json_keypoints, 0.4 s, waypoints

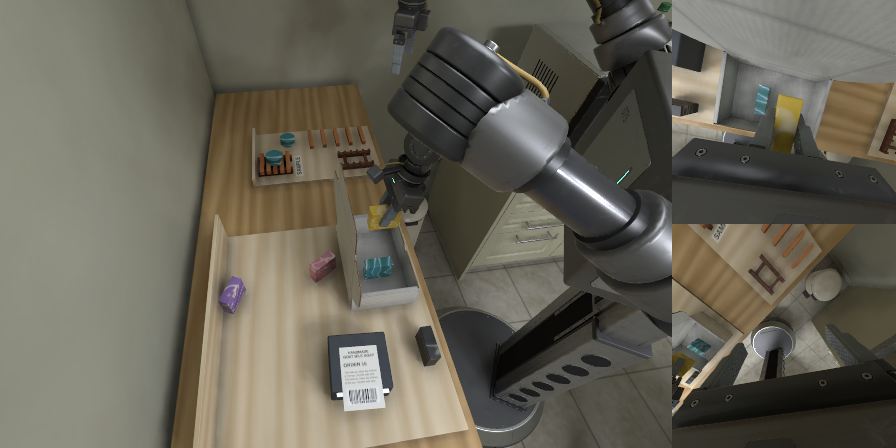R 578 -268 1261, 0 0 -100, 0 -100 0, 110. L 484 114 1096, 25 16 -95, 53 -84 0, 25. Base. Camera 398 598 1680, 24 -57 -79, -92 -39 1
{"right": {"points": [577.8, -268.5, 1381.1, 577.8, -203.5, 1261.1, 577.8, -333.5, 1261.0]}, "left": {"points": [453.8, 94.4, 1210.1, 496.0, 95.0, 1095.6, 472.1, 132.7, 1095.7]}, "base": [0.0, 0.0, 0.000]}

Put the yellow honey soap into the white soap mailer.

{"right": {"points": [577.8, -268.0, 1380.9, 577.7, -202.9, 1260.9, 577.7, -332.9, 1260.9]}, "left": {"points": [461.3, 94.9, 1123.4, 501.4, 99.0, 1009.0, 482.4, 129.1, 1009.0]}}
